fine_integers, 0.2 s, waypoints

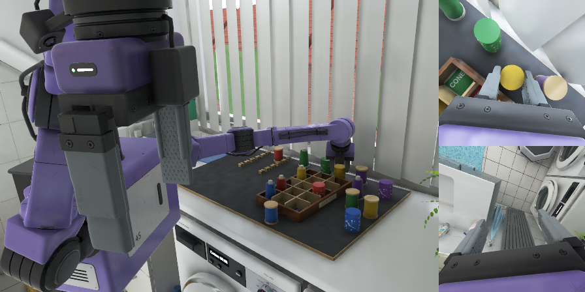R 403 -409 494, 0 0 -100, 0 100 0, 94. L 550 676 68, 1 50 -87, 100 -2 0, 42. Base. Camera 546 -631 622, -32 89 -33, 95 31 -7
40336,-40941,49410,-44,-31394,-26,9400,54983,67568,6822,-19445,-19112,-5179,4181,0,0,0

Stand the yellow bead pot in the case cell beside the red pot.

40250,-40982,49409,-279,-31395,-30,9400,54970,67578,6875,-19419,-19190,-5119,3181,0,-2,-6
